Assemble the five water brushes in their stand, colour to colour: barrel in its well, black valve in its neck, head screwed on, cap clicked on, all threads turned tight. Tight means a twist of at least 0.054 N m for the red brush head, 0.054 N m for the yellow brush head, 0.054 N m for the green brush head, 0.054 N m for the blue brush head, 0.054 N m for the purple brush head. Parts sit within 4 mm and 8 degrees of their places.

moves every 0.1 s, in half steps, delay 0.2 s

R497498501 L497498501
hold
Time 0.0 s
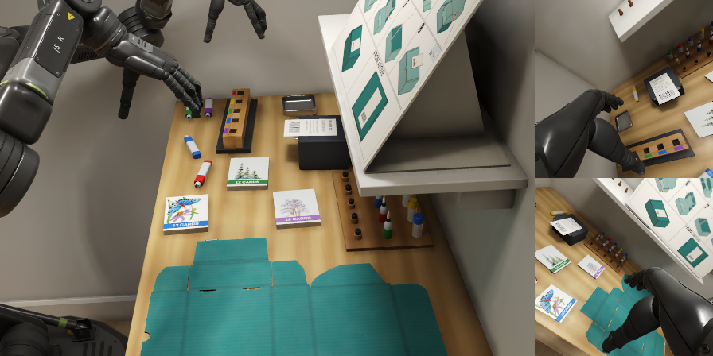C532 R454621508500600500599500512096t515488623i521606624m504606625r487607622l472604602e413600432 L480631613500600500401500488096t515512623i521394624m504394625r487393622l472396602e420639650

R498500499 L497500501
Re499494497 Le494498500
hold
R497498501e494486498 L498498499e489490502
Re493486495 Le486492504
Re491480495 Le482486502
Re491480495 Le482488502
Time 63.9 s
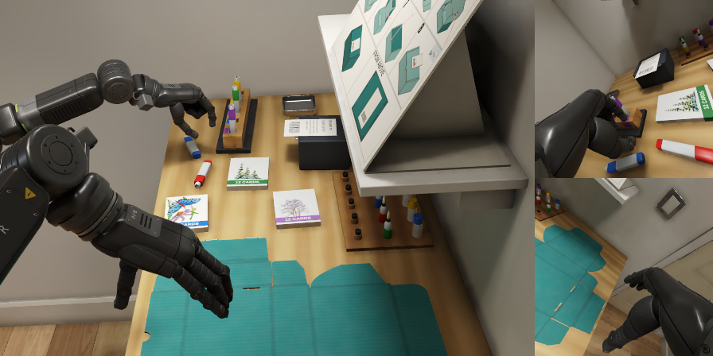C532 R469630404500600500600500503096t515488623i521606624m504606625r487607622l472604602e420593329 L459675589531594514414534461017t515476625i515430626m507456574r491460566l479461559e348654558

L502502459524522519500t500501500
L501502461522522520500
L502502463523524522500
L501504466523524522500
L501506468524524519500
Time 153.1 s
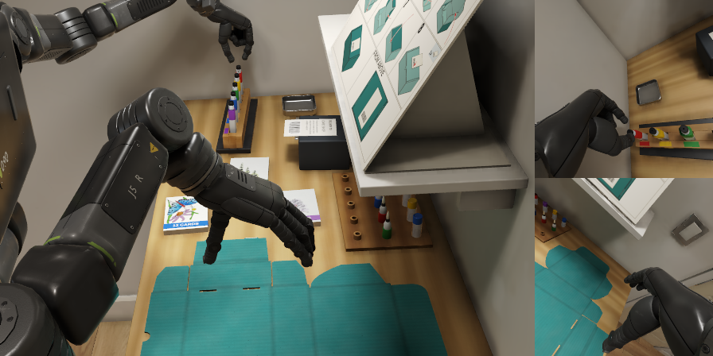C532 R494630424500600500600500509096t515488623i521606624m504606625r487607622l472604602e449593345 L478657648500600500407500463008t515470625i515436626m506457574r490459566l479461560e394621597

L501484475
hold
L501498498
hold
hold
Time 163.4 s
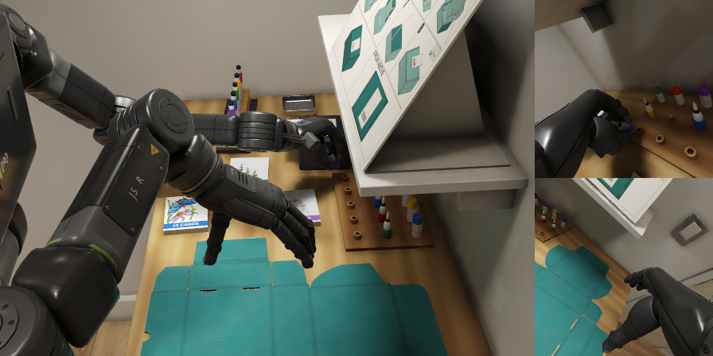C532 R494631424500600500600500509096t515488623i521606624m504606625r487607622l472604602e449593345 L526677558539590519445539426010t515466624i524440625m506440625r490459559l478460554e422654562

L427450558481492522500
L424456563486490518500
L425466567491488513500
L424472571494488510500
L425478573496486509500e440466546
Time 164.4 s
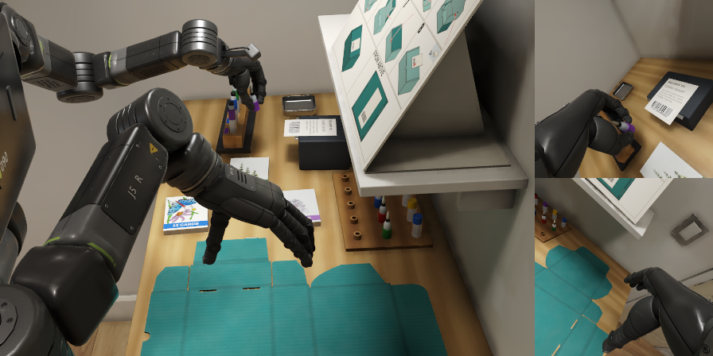C532 R494630424500600500600500509096t515488623i521606624m504606625r487607622l472604602e449593345 L487659591514599506456512411010t515466624i524440625m506440625r490459559l478460554e397639587

L467500536492486515500
L476508525495490512500
L487508512498494507500
L495502504
Lt501496500i500502500m500503499r499499499
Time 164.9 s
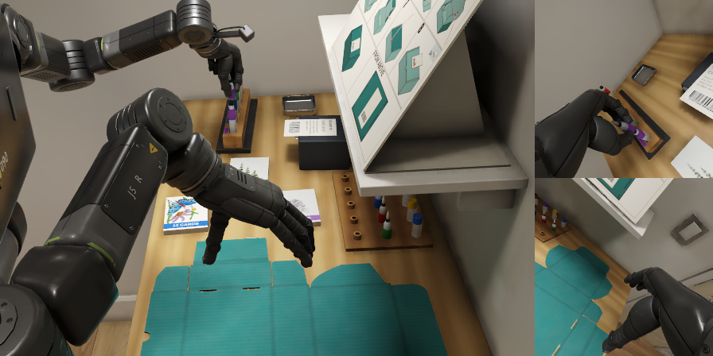C532 R494630424500600500600500509096t515488623i521606624m504606625r487607622l472604602e449593345 L476658602501600500468501405010t515466624i524440625m506440625r490459559l478460554e393635591

hold
hold
hold
Lt500495498i499503499m499503499
L503498497
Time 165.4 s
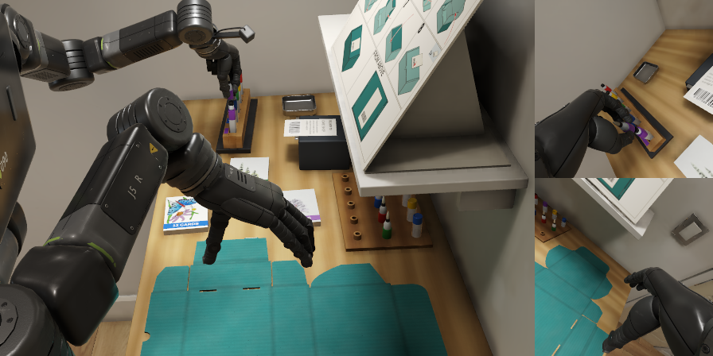C532 R494630424500600500600500509096t515488623i521606624m504606625r487607622l472604602e449593345 L475658603500600500469500405010t516466624i524440625m507441625r490458559l478459554e393635591

hold
hold
hold
L499500498
L499504498
L499506498
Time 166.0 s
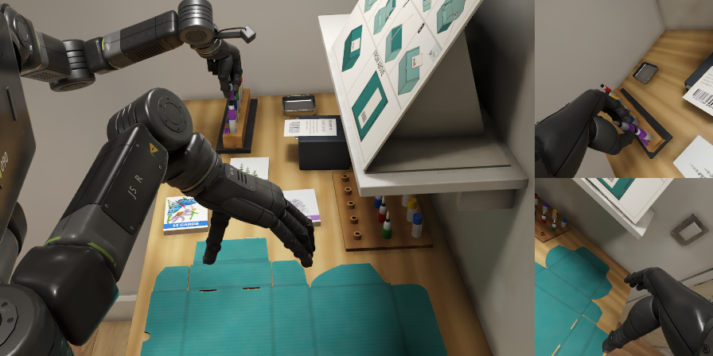C532 R494630424500600500600500509096t515488623i521606624m504606625r487607622l472604602e449593345 L475658603500600500469500405010t516466624i524441625m506441625r490458559l478459554e393635591

L500508500
L500508500
L499510498
L501510498
L501510498
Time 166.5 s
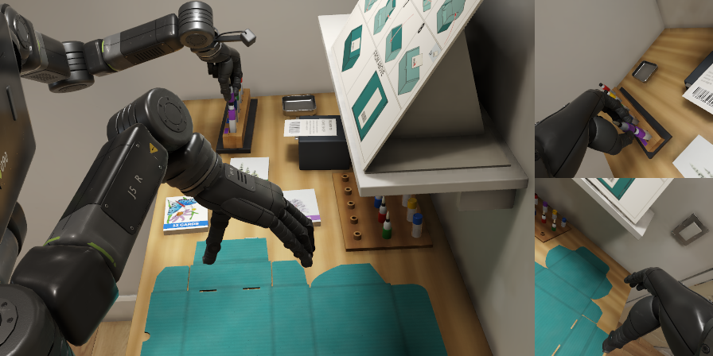C532 R494630424500600500600500509096t515488623i521606624m504606625r487607622l472604602e449593345 L475660603500600500469500405010t516466624i524441625m506441625r490458559l478459554e393635590

L500508500
L499508498
L499508498
L499506498
hold
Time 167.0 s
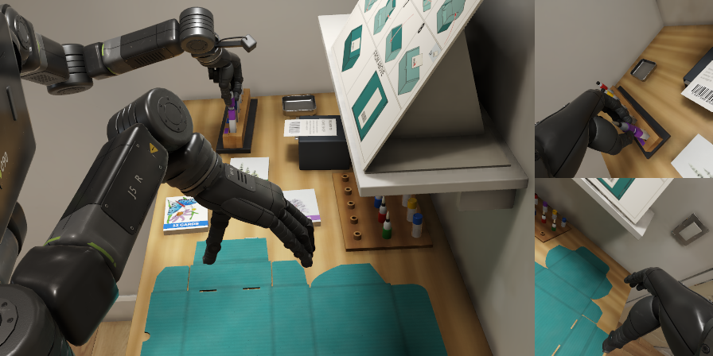C532 R494630424500600500600500509096t515488623i521606624m504606625r487607622l472604602e449593345 L475664603500600500469500405010t515466624i524441625m506441625r490458559l478459554e392637589

Lt499495499
hold
hold
L500502500500528500500t500490497i499504499m500504498e471480514
L500502500498558501500t501484495i499507498m500507497
L498502499498584501500t501482493i499509497m500508496r500499498l500499499
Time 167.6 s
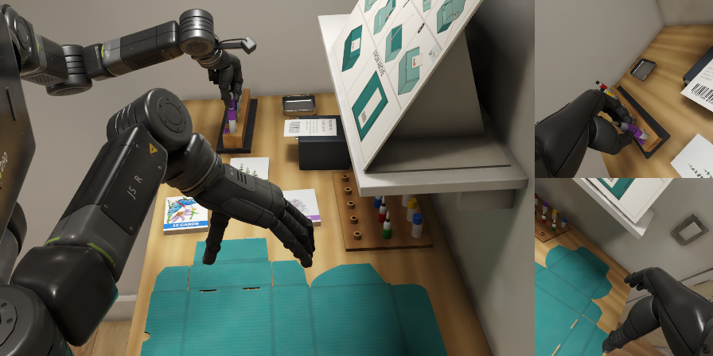C532 R494631424500600500600500509096t515488623i521606624m504606625r487607622l472604602e449593345 L476664603500600500467501406010t515466624i524441625m506441625r490458559l478459554e392637589

L498502499500596500500t501482494l500499498
L498502499500602500500t501483494r500499498
L500500500500602500500m500508497
L500500500500600500500e481474507
L500502500500598500500
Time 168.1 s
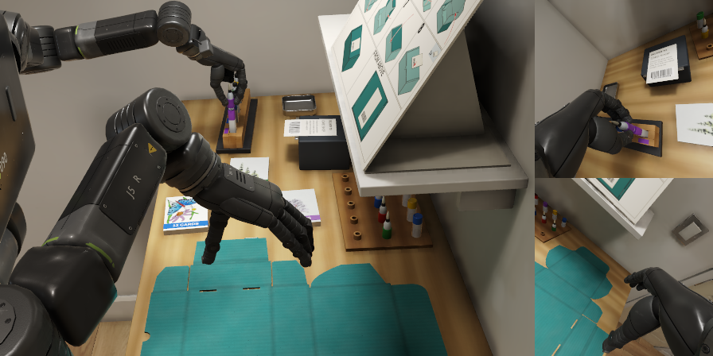C532 R494630424500600500600500509096t515488623i521606624m504606625r487607622l472604602e449593345 L475664603500600500410499457008t515465624i524441625m506442624r490457557l478458552e376627594

L500502500499598498500t500485495r500500499l500500499
L501502502499598498500
L500502500500596500500t500486495i498508497m500507497e555486511
L502500499500590500500t501486495
L502500499500588500500i498507498
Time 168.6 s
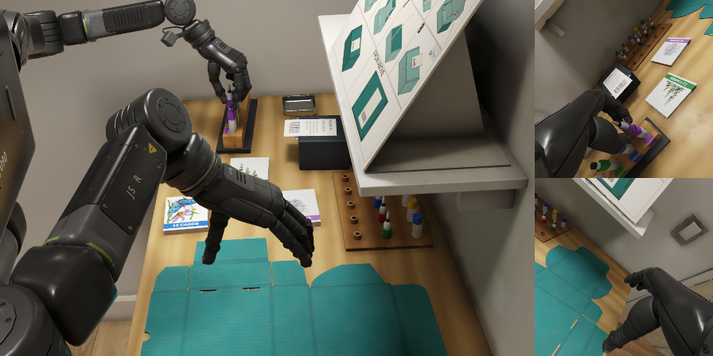C532 R494630424500600500600500509096t515488623i521606624m504606625r487607622l472604602e449593345 L475664603500600501412500548008t514465624i524442625m506442625r490457556l478458551e381619598

L500500500500588500500e592526487
L499502498500588500500t501490497i499505499m500505498
L501502498501582502500t500497499i500502499m500502499
L499500498501566502500t500501500i500500499m500499500
L499494498501524502500t500501500i500499500m500499500
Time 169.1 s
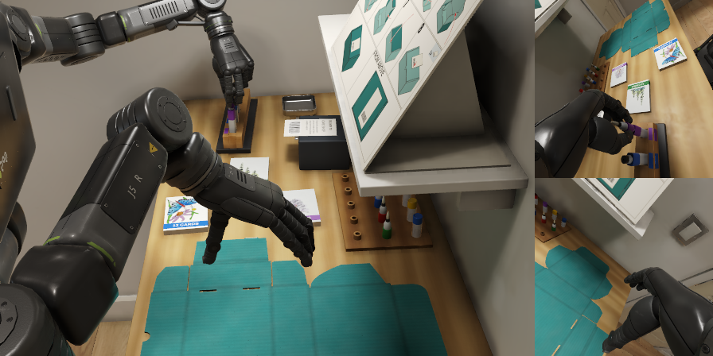C532 R494630424500600500600500509096t515488623i521606624m504606625r487607622l472604602e449593345 L475664603501600500464500593008t515465624i524441625m506441625r490457556l478458551e399622596

L498490499500482500500t500501500i500498500m500498500
L496492499500448500500t499502500i500497500m500497500
L496494499500430500500t500505500i500494500m500494500r500501502l500500501
L497496497500420500500t500505500r500501504l501501504e410474521
L501496496500416500500l501501503e412486510
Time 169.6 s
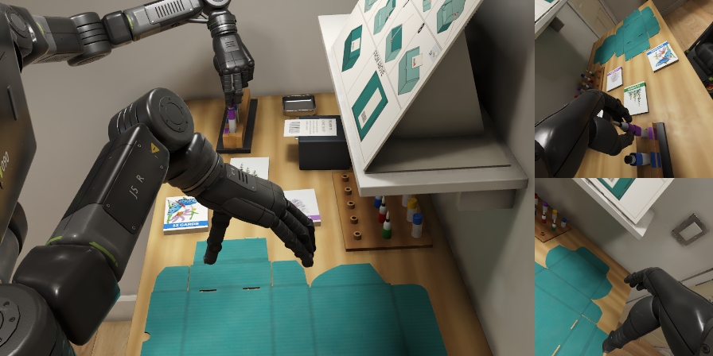C532 R494630425500600500600500509096t515488623i521606624m504606625r487607622l472604602e449593345 L475664603500600500453500589016t514469624i524437625m506437625r490458556l478458551e398622596

L501496496499410498500i499498500r500501506l501502505e420512496
L499498498499402498500r500500504l500500503
L497498497500396500500r500500503l500500503e438540478
L499498496500396500500r500500502l500500502e466576462
L501498498500394500500r500500502e489578460
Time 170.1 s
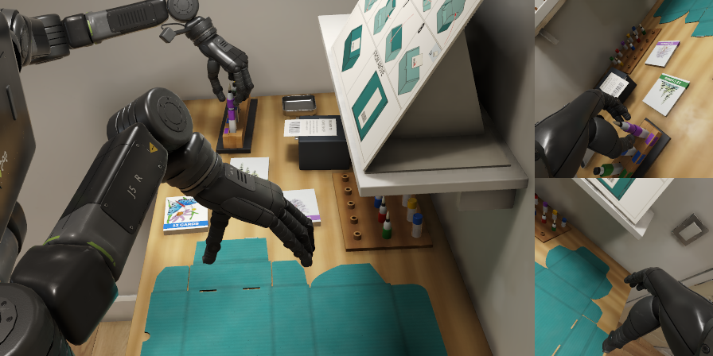C532 R494630424500600500600500509096t515488623i521606624m504606625r487607622l472604602e449593345 L475663603500600500406500533024t515472624i524433625m506434625r490459563l478460557e380622597

L503498497500392500500
L503498497500392500500r500501501l501500501
L501500498500392500500r500501501
L501500498500394500500t500497500i500503500m500503500r500501501l501501501e566522490
L501500498501402502500t500496500i500504500m500504500
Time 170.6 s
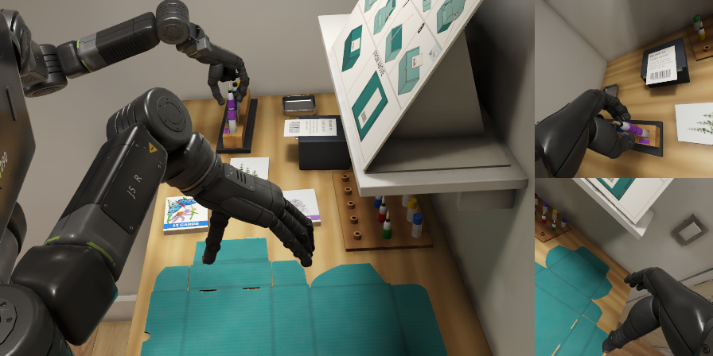C532 R494630424500600500600500509096t515488623i521606624m504606625r487607622l472604602e449593345 L475663603501600500418500443024t515473624i523433625m506434625r490459565l478460559e378636589

L502500499501424502500i500504500
L501500498499458502500t500497500i500504500m500504500
Lt500497500i500504500m500504500
Lt500497500i500504500
Lt500501500i501500500m500499500
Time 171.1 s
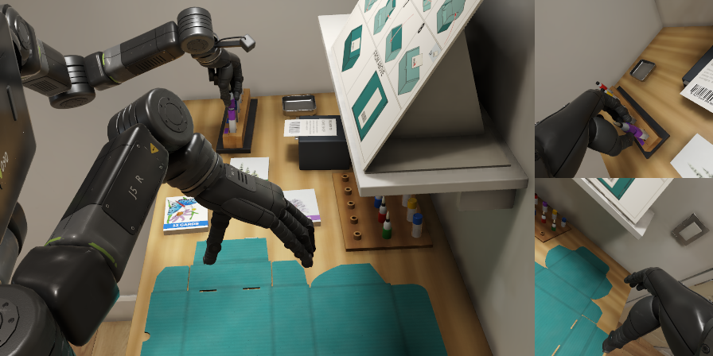C532 R494631424500600500600500509096t515488623i521606624m504606625r487607622l472604602e449593345 L475663602501600500469500405014t515468624i523438625m506439625r490460566l479461559e393642586

Lt501493498i500503499m500502499r500500499l500499499
Lt502486495i499506497m500506497r500500497l500500498
L500498500500508500500t502482494i498509497m500509497l501500497
L500498500500534500500r500500497l501500497
L498498501500562500500m499508497r500500497e442472523
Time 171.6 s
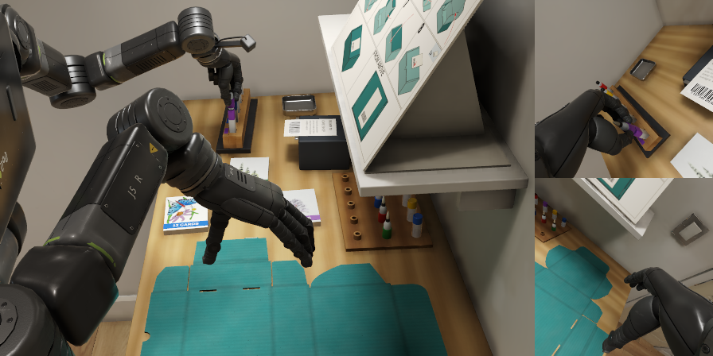C532 R494631424500600500600500509096t515488623i521606624m504606625r487607622l472604602e449593345 L475663602500600500467500406009t515465623i524441625m506441624r490460564l479461557e393642586

L496500499500584500500r500500497l500500498
L498498499500596500500r500500497l500500498
L499498498500600500500r500500497l500499498
L500498500499600498500
L500498500499602498500t499485495r500499498l500499498
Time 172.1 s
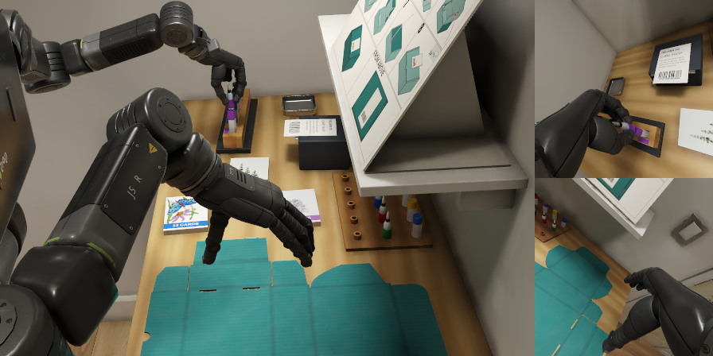C532 R494630424500600500600500509096t515488623i521606624m504606625r487607622l472604602e449593345 L475663603499600500417499444008t516464623i524441625m506442625r490460560l479461554e380635590

L501498502499602498500e507470517
L501498502500602500500
L500498500500602500500r499499499l500499499
L502498499500602500500e566478513
L502498499500598500500
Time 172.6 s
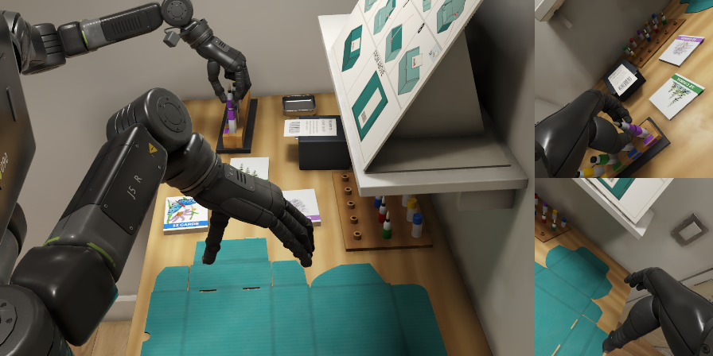C532 R494630424500600500600500509096t515488623i521606624m504606625r487607622l472604602e449593345 L475663603500600500405499531008t516464624i524441625m506442625r490459557l479459552e378626595

L502498499500596500500r500499499
L500498500500596500500t499489496i499506498m500506497
L501498498500588500500t500496499i500502499m500502499
L501498498500570500500t500501500i500499500m500499500r500501500
L499496498500528500500t500501500i500498500m500498500
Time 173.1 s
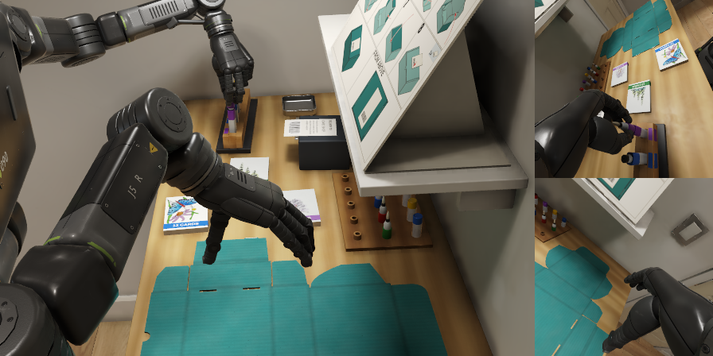C532 R494631424500600500600500509096t515488623i521606624m504606625r487607622l472604602e449593345 L475664603500600500462500593008t516465624i524441625m506442624r490458556l478459551e399623596

L498496499502484499500t500502500i500498500m500498500
L498498499502450499500t500502500i500498500m500497500
L498498499500430500500t500505500i500495500m500494500r500500502l500501501
L498496499500418500500t499505500r500500504
L499496496500410500500r500501503l501502505e410506505
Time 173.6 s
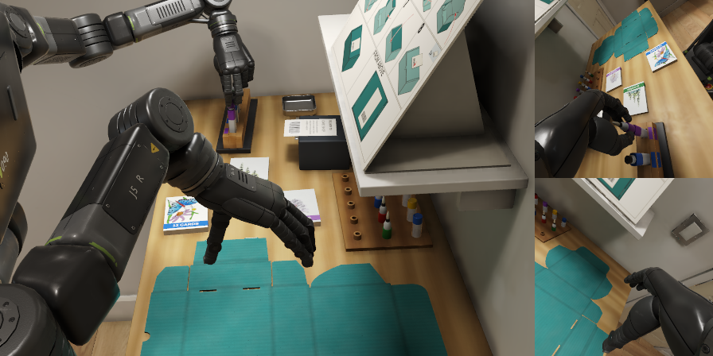C532 R494630424500600500600500509096t515488623i521606624m504606625r487607622l472604602e449593345 L475664603500600500455500589016t516469624i524437625m506437625r490459557l478459551e399623596

L501496496499406498500r500501506l501501504e416526490
L499498496499398498500m501499501
L499498496500396500500r500500504l500500502e440536478
L499498496500394500500t500501500e464554469
L501498498500392500500r500500502l500500502
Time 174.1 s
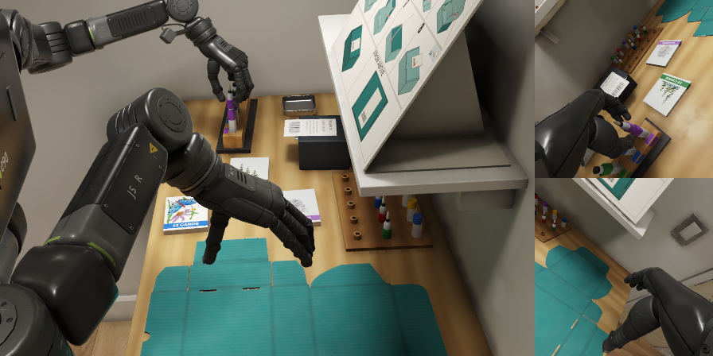C532 R494630424500600500600500509096t515488623i521606624m504606625r487607622l472604602e449593345 L475663603500600500403500523024t515472624i524434625m506433625r490460564l479461556e378628594

L501500498500392500500e506540477
L501498498500388500500l500500502
L501500498500388500500
L501500498500394500500t500497501i500504501m500506500e568520491
L503500497501406502500
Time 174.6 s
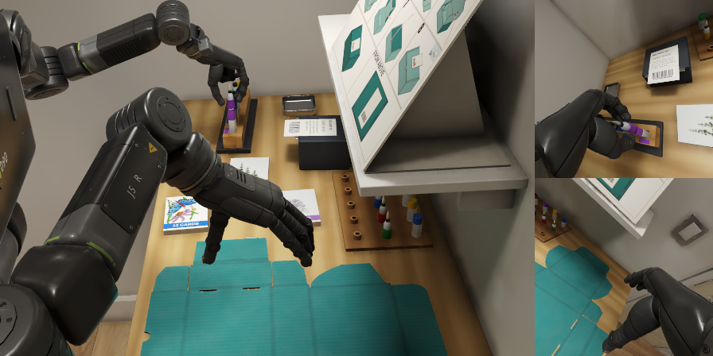C532 R494630424500600500600500509096t515488623i521606624m504606625r487607622l472604602e449593345 L475663603501600500420500439024t515473624i524434625m507433626r490460566l478461559e378637589

L501498498501430502500t500496500i500505500m500506499
L501498498501466502500t500495500i500505500m500504500
Lt500498499i500502499m500501499l501500500
Lt500492498i499504499m500503499r500499499l501500499
Lt501486495i498507497m499507497r500500497l501500497
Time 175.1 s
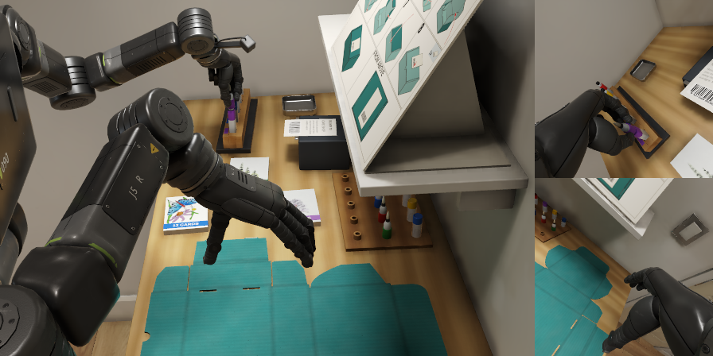C532 R494631424500600500600500509096t515488623i521606624m504606625r487607622l472604602e449593345 L475663602501600501469501405013t515468625i524440626m507440625r490460566l478461559e393642585

Lt501484495i498508497m499508497
L500498500r500500497
Li499507498r500500497l500500498
L499498498500506500500r500500497l500500498
L498498499500530500500r500500497l500499498
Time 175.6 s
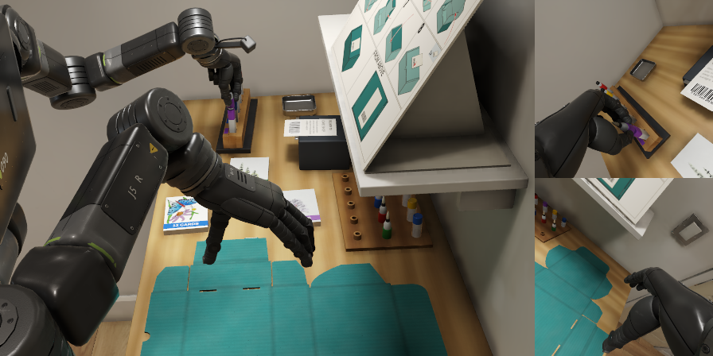C532 R494630424500600500600500509096t515488623i521606624m504606625r487607622l472604602e449593345 L475663603500600500468500405008t515465624i523442625m506441625r490460562l479461556e393642586

L498498501500558500500r500500497l501499498
L498500501500582500500t501486495i499508497m500507497l500499498
L498498499500596500500t501484495m500508497r500499498l500499498
L498498499500602500500i498509497l500499498
L500498500500602500500t500484494r500499499
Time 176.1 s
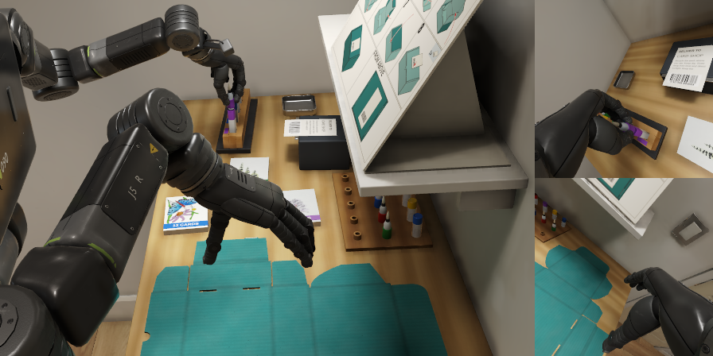C532 R494630424500600500600500509096t515488623i521606624m504606625r487607622l472604602e449593345 L475664603500600500424500435008t516465624i524442625m506441625r490460558l479459553e380636589

L500498500500602500500
L500498500498602501500t500486495i499508497r499499499e505468517
L501498502498602499500
L502498501498602499500
L500498500500600500500t500487496i498507498r500498499
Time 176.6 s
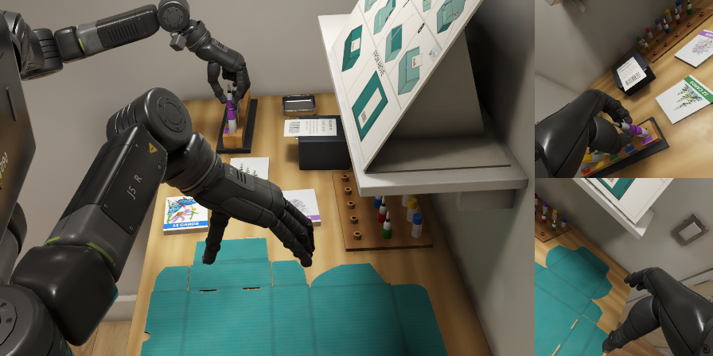C532 R494630424500600500600500509096t515488623i521606624m504606625r487607622l472604602e449593345 L475664603499600500402499520008t515465624i524442625m506441625r490459557l479458551e378627594

L500498500500598500500m500507497
L500498500500598500500t500488496i498506498
L502498499500596500500t500490497i499505498m500505498
L501498498500588500500t500496499i500502499m500502499
L501498498500574500500t500501500i500499500m500499500r500501500
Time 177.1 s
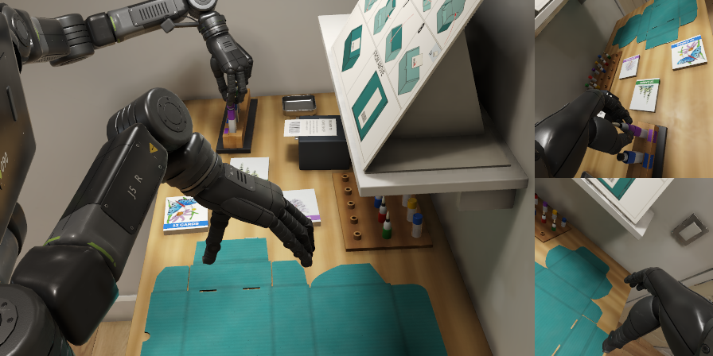C532 R494630424500600500600500509096t515488623i521606624m504606625r487607622l472604602e449593345 L475664603500600500453500588008t515466624i524442625m506442625r490457556l479458551e398623596

L499496498502534499500e532488497
L499496498502488499500t500501500i500498500m500498500
L496496499500452500500t500502500i500498500m500497500
L498496499500432500500t500505500i500494500m500494500r500500501l500500501
L498496499500418500500t500505500i500494500m500494500r500500503l500500503e411492515
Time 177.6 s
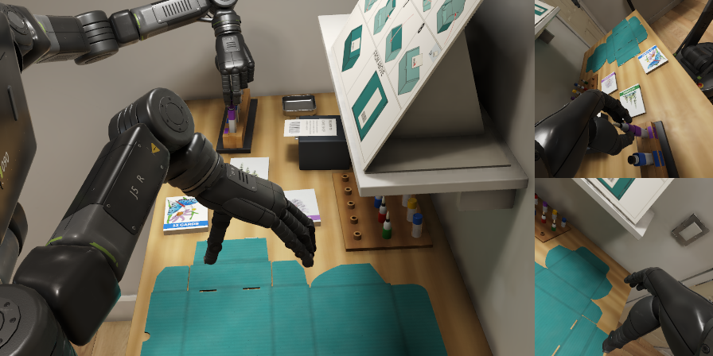C532 R494631424500600500600500509096t515488623i521606624m504606625r487607622l472604602e449593345 L475664603500600500474500596013t516468624i524440625m506440625r490458556l479458551e406622595

L501496496499414498500r500501504l500501503e413512502
L499496496499408498500r500502507l501502505e419524492
L499498498500402500500r500501505l500501503
L499498496500396500500r500500504l500500503e438536480
L498498494500394500500r500500502l500500502e466576460
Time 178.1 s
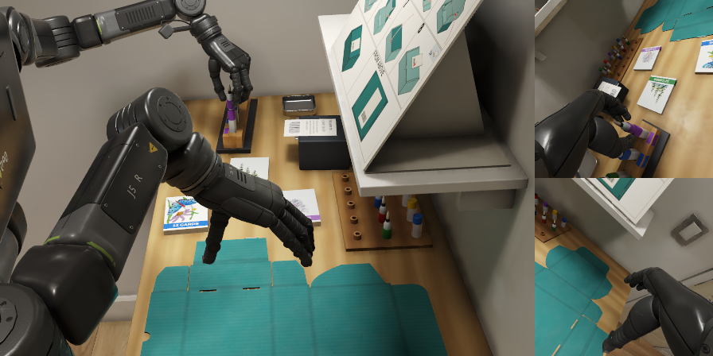C532 R494630424500600500600500509096t515488623i521606624m504606625r487607622l472604602e449593345 L475663603500600500414500551024t515473624i524434625m506433625r490460562l479460556e385623596

L499498498500390500500r500500502e489580455
L502498499500388500500
L503500497500388500500l500500501
L503500495500386500500
L503498497501392502500t500496500i500504500m500504500l500501501
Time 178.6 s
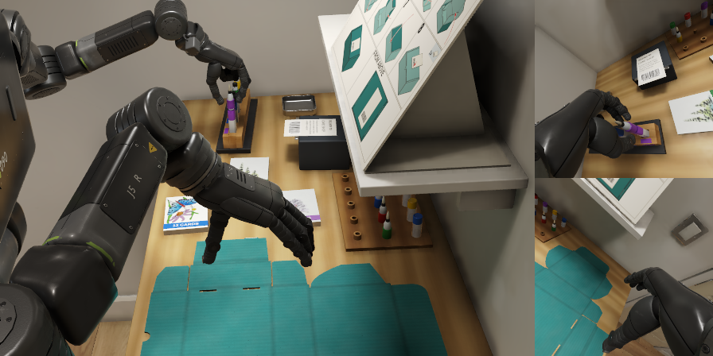C532 R494630424500600500600500509096t515488623i521606624m504606625r487607622l472604602e449593345 L475663603500600500414500450024t515473624i524434625m506433625r490460566l478460558e379639588

L501498498501404502500e575518487
L501500498501428502500t500496500i500504500m500504500
L501500498501462502500t500496500i500504500m500504500
L499500498499488502500t499496500i500504500m500504500l501500500
Lt499498500i500501500m500501500
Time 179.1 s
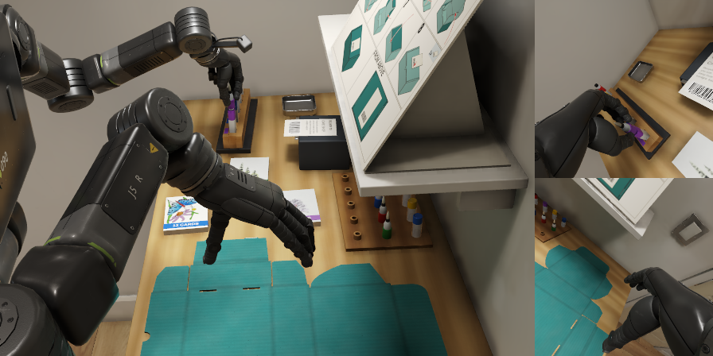C532 R494631424500600500600500509096t515488623i521606624m504606625r487607622l472604602e449593345 L475663603501600500468501405015t516468624i524438625m506438625r490460566l478461559e393644584

Lt500494498i499502499m500502499
Lt501487496i499506498m500505498r500500497l500500498
Lt502482493i498509497m500509496l501500497
Lt502484494r500500497
Li498509497m500509496r500500497l501499497
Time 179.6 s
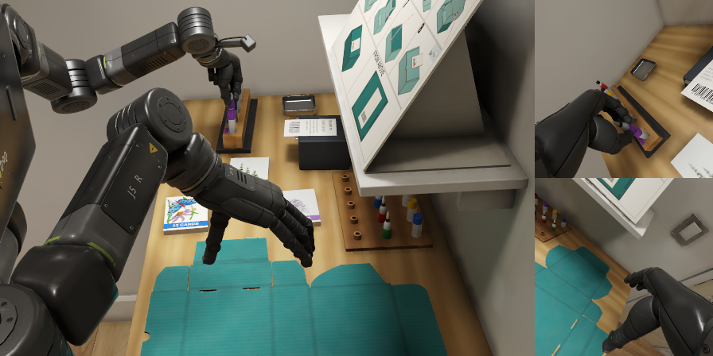C532 R494630424500600500600500509096t515488623i521606624m504606625r487607622l472604602e449593345 L475663603500600500469500405009t515465624i524441625m506440625r490460564l479461558e394644584

L500498500500516500500t501485495r500500497
L500498500500542500500r500500497l500500498
L498498499500570500500r500500497l500500498
L498498499500588500500
L498498501500598500500r500499497l500499498
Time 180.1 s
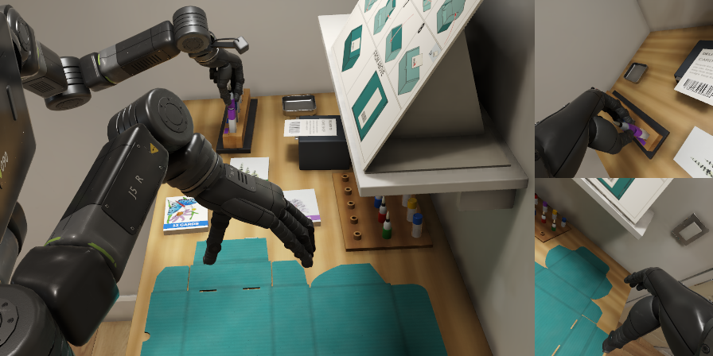C532 R494631424500600500600500509096t515488623i521606624m504606625r487607622l472604602e449593345 L475663603500600500451500413008t516464624i524441625m507441625r490460560l479460554e390642585

L500498500499602498500
L500498500499602498500
L500498500499602498500r499499499l500499499
L500498500500602500500e512468520
L500498500500600500500
